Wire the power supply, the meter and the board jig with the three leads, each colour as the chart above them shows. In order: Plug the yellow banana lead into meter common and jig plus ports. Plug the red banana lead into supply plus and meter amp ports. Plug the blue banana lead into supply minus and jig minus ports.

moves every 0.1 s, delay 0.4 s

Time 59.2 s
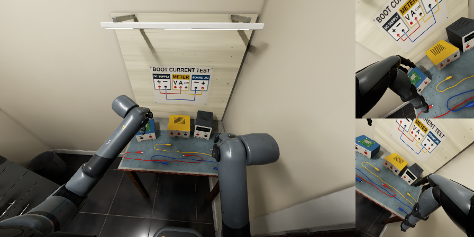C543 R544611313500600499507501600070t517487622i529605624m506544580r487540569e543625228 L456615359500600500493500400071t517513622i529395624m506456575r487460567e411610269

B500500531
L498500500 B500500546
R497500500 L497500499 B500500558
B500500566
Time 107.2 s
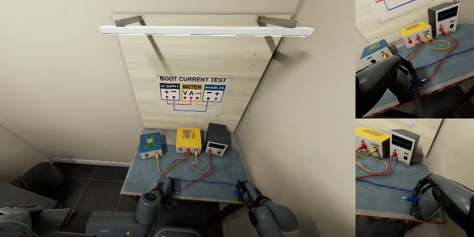C543 R577675293469594510540503592000t517534607i525556609m506545563r487542557e568609181 L490674297533594498505496400000t517466608i525445609m506455564r487458557e391601254

R494494516494523507500t502507497i500493496e497511519 L483494510492473494500t501492497i499507496e501503491
R495496514494523507500t502508497i499492496e501510519 L484495510493473494500t502491496i500508495e502505492
R494497513494522507500t502510496i499491495e504510519 L484496509492474495500t502490495i499509494
R493498514494522507500t502511495i499490494e505509521 L484498509492474495500t502489495i499510494
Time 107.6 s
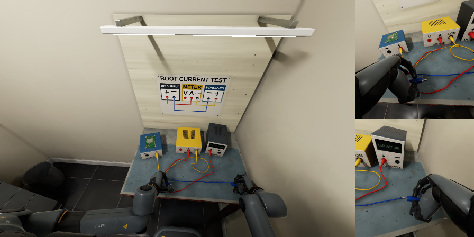C543 R574671301463592513565516575000t517534607i525556609m506545563r486543557e561615188 L481669302541591501540483410000t516466608i525445609m506455564r486457556e390600250

R494499514494522507500e507508522 L485499509492473495500t502488494i499511493
R495500513494522508500t503512495i499489494e508508523 L486500509492473495500
R495501512495522508500e508507523 L486501509492474495500
R494502512494523507500e509506525 L485502509492474495500t503488495
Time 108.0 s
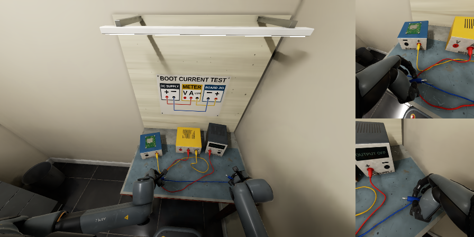C543 R570670307458589519583529547000t516534607i525555609m506545563r486543557e562620197 L474668307547588508569469435000t516466608i525445609m506455564r486457556e390602247

R494502513494523507500e509506527 L486502509492474494500e514515488
R494503514494522507500e508505527 L486503509492474494500e525524478
R495505514494522508500e501505527 L486505509492474495500e532526476
R495506514494522508500e499504527 L486507509492473495500e536524481
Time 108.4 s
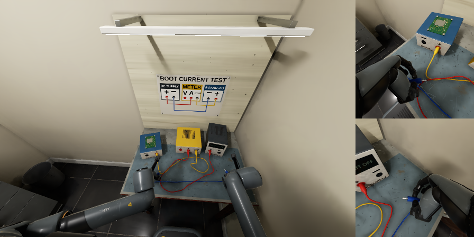C543 R568670313456586526590542514000t516534607i525555609m506545563r486543557e566623207 L468668311549585517585456471000t516466607i525445609m506455564r486457556e394606244

R494507515494522507500e502502528 L485508510492473495500e533519489
R494509516495521507500e506501528 L484510512492474495500e534517494
R494510517495520507500e506500527 L484513513492476495500e531514499
R495510515496516505500e500500523 L486513511494480496500e522509503
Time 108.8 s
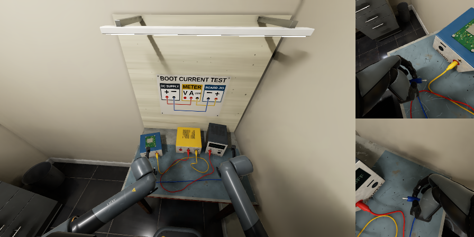C543 R565672320456583533583552480000t516534607i525555609m506545563r486543557e567625219 L462670315548584526584447512000t516466608i525445609m506455564r486457556e406616235

R496509512497511503500e495500517 L489510509496485498500e518506504
R498505506498506502500 L493506505498492499500e512504502
R500501501t503508496i499492495 Lt503490496i499510494
Rt503505498i500494497 Lt503491496i499509494
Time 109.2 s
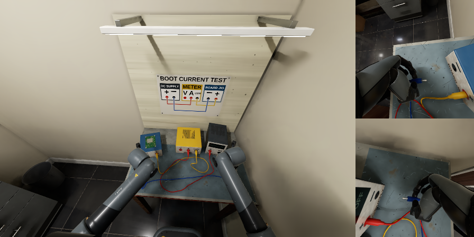C543 R563676327459582540568556453000t516534607i525555609m506545563r486543557e568625230 L455675320544583533569445546000t516466608i525445609m506455564r486457556e418622234

Lt503495498i500506497m500500499
R500500501 L500500501
R500499508499500500500 L499499509499500500500
R501498514498500501500e506497517 L498498517498499500500
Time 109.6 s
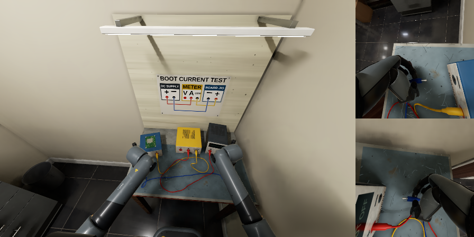C543 R562678328460582540565556449000t517534607i525555609m506545563r486543557e567625232 L453677322543584535565445552000t516466608i525445609m506455564r486457556e422623234

R502498518498500501500e507496522 L498498522498499500500
R503499519498500500500e503496523 L498499523498499500500
R502499517498500500500e501496520 L497498521
R502499513 L497499517
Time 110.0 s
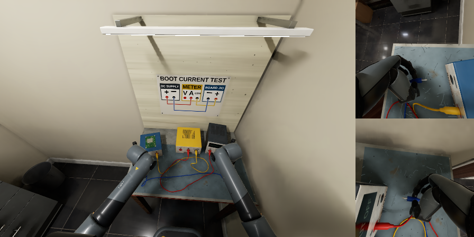C543 R562677332460583539564556448000t517534608i525555609m506545563r486543557e568624237 L453676326542584534565446553000t517466608i525445610m506455563r486457556e422623238

R502499509 L497499512
R502499507 L498499507
R501499505 L499499505
R501500504 L499500504
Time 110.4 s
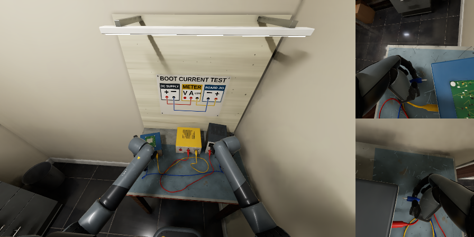C543 R563677338459584537564555447000t517534608i525555609m506545563r486543557e569623244 L452676334542585532564447555000t517466608i525445610m506455563r486457556e424623247

R501500505 L499500505
R501500505 L499500505
R501500503
Rt503507496 Lt501493497i499507496m500500501
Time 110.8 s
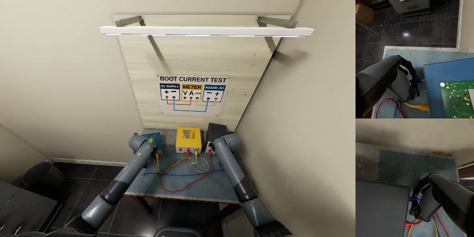C543 R564677341459584537564555447000t517534608i525555609m506545563r486543557e569622247 L451676337542585533564447555000t517466608i525445610m506455563r486457556e424622249

Rt503508496i500492496 Li500508495
Rt503509496i499491495 Lt502491496i499509494
Rt503512494i499488493m500500501 Lt503488494i499512492r500500501
Rt505518490i499483488 Lt505482490i499517487
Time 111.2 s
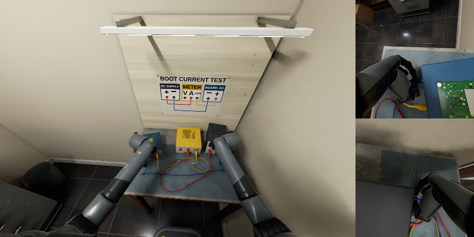C543 R564677342459584537564555447000t517534608i525555609m506545563r486543557e569622249 L451676338542585533564447555000t517466608i525445610m506455563r486457556e424622251

Rt505520489i499482487 Lt505480489i499519486
Rt505521488i498481486 Lt505479489
hold
R501500502m500500499 L499500502t505480488i498520485r500500499
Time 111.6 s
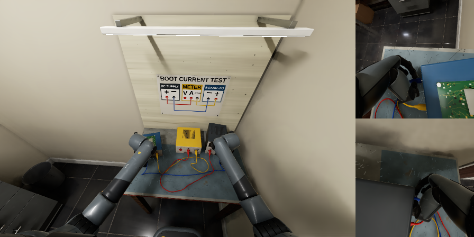C543 R564677342459584537564555447000t517534607i525555609m506545564r486543557e569622249 L451676338542585533564447555000t516466608i525445609m506455564r486457557e424622251

R501500503
R501499504 L499500504
R501499506 L499500506
R501499508 L499500507
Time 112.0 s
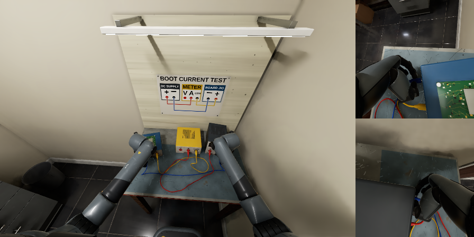C543 R564677342459584537564555447000t516535607i525555609m506545564r486543557e569622249 L451676338542585533564447555000t515465608i525445610m506455564r486457557e424622251

R501499510500501500500 L499500508499499499500
R501499510498504501500 L500499509498496499500
R500498510497506501500 L500499509497494499500
R501499511500501500500 L499500510500499500500
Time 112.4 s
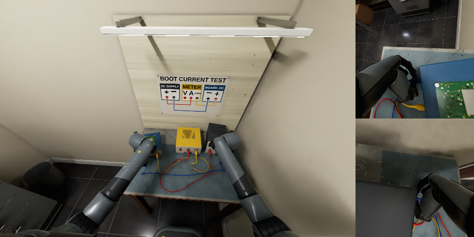C543 R565677344459584537564555446000t515535607i525555609m506545563r486543557e569621250 L450676340542585532564447555000t514464607i525445610m506455564r486457556e424622252

R503500511504495499500 L497500510503505501500
R504500511506492499500 L496500510505508501500t509482490
R504500509505492499500t510519489 L497500510505507501500
R502499509502498499500 L498500509502502501500
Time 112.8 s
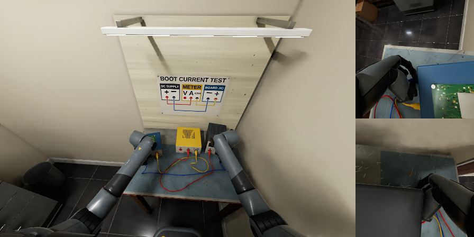C543 R565677345460584536561554442000t513536607i525555609m506545563r486543557e568621254 L450676342542585532561448559000t512463607i525444610m506455564r486457556e426622255

R501498510498504500500 L499499510498496500500
R501498510496507501500 L500498510496493499500
R500498510497506501500t507518490 L500499509496493499500t511483490i498521483
R501498510500501500500 L499499507499498500500
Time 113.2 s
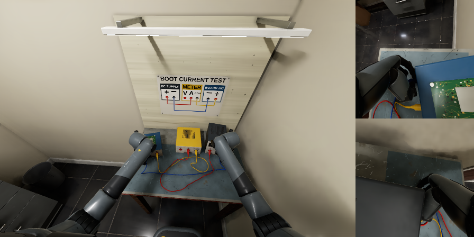C543 R565678347458583537566556450000t514536607i525555609m506545563r486543557e570621253 L450676343543584532566446551000t511463606i525445610m506455564r486457556e424622255

R503499509503497499500 L499500506503504501500
R503499509503496499500
hold
hold
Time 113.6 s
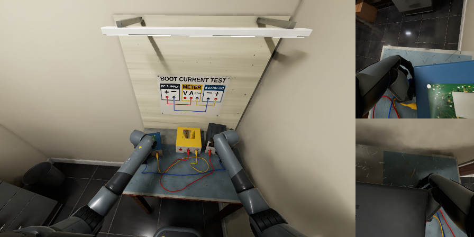C543 R565677347460584536562554443000t513537607i525555610m506545563r486543557e568620255 L450676343542585532562448559000t511462606i525444610m506455564r486457556e427621257

R501499504501500500500 L499499504e495499501
R500499501 L499499501
R499499498 L500500499t512482490
R499499496 L500500497
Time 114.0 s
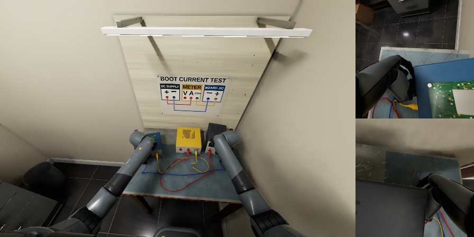C543 R565677347459584536564554446000t512537607i525555610m506545563r486543557e569620254 L450676343542585532564447555000t512463607i525444610m506455564r486457556e426621256

R499499496
hold
hold
hold
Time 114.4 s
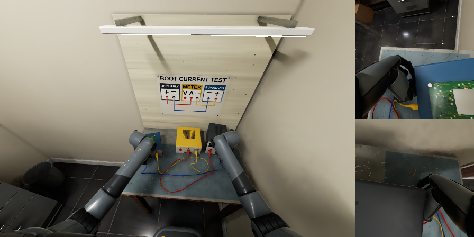C543 R565677345460583538564555446000t514536607i525555610m506545563r486543557e568621251 L450676341542585533564447555000t513463607i525445610m506455564r486457556e424621253

hold
hold
hold
hold
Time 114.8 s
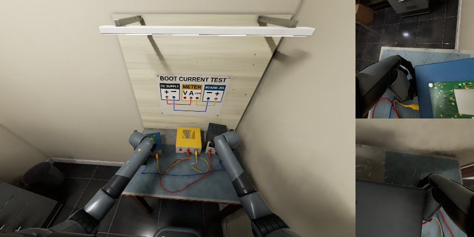C543 R565677345459583537564555446000t514536607i525555610m506545563r486543557e568621250 L450676341542585532564447555000t514464607i525445610m506455564r486457556e424621253

L500499497
L500499496
hold
hold
R500499499 L500499499
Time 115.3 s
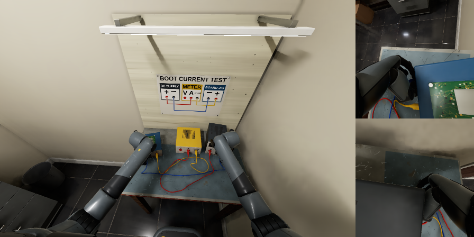C543 R565677345459583537564555446000t514536607i525555610m506545563r486543557e568621250 L450676341542585532564447555000t514464608i525445610m506455564r486457556e424621253

Lt511480488
hold
hold
Rt506519489
hold
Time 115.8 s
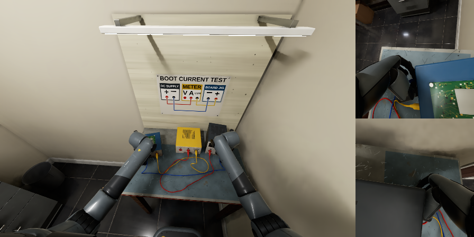C543 R565677345459584537564555446000t514536607i525555610m506545563r486543557e568621251 L450676341542585532564447555000t514464608i525445610m506455564r486457556e424621253

hold
hold
Rt505513493i499486491 Lt508486492i499516488
Rt501504498i499495497 Lt503496498i500505497
Rt500499500i500501500 Lt500501500i500499500
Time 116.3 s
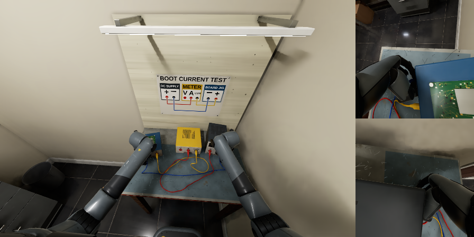C543 R565677345459584537564555446000t513536607i525555610m506545563r486543557e568621251 L450676341542585532564447555000t514464608i525445610m506455564r486457556e424621253

Rt500498500 Lt500501500
R500500500t500498500i500502500 L500500500t500502500i500498500
Rt500498500i500502500 Lt500503500i500498500
Rt501494501i501508500m500499502r500499502 Lt501507500i501492499m500501502r500501502
Rt503494500i501508499m500500506r500498506 Lt502506500i501492499m500501505r500501505
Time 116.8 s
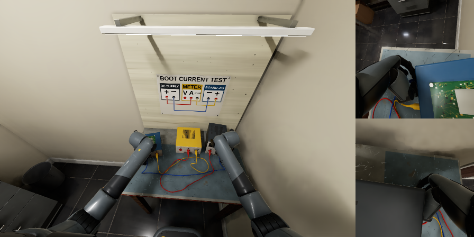C543 R565677345460584537564555446000t513535607i525556610m506545563r486543557e568621251 L450676341542585532564447555000t514465608i525444610m506455564r486457556e424621253

Rt503496500i500505499m500500506r500497507 Lt502502500i500495499m500500506r500500506
Rt503500500i500501499m500500506r500498506 Lt502500500m500500506r500501505
R500499499i500499500m500500505r500500504 L500498499t502499500m500500506r500501505
R499494497m500499505r500500503 L501490496500502500500i500501500r500501504
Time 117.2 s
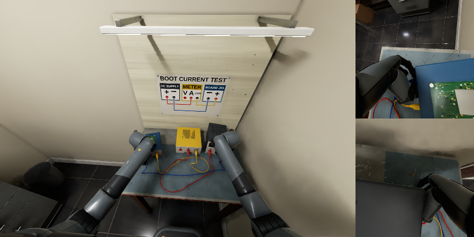C543 R565677345459584537564555446005t514531608i525561610m506544564r487542558e568621251 L450676341542585532564447555007t515470608i525439609m506455565r487458557e424621253

R498488495 L501481492501505501500t502500500m500500503r500501503
R498483493501500500500m500500502 L502475488503512503500t501500500
R498480491503500499500 L503472485505519505500t499500500
R497477488506500499500 L503473482507523507500t499500500
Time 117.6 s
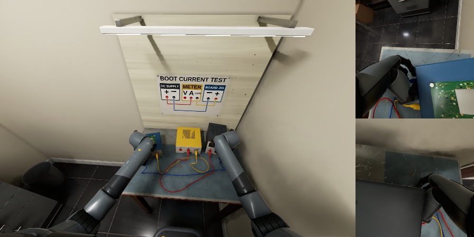C543 R565676345460584537564555446008t517529608i526564609m506544572r487540565e568621251 L450675341542585532564447555008t517471608i526436609m506456573r487459564e424621253

R496477485508499498500 L504477481507525507500e473492485
R495479482509499498500 L505480479507526507500
R495481481509500498500 L505482476507526507500
R495486480508500498500e502503470 L506484472506524506500
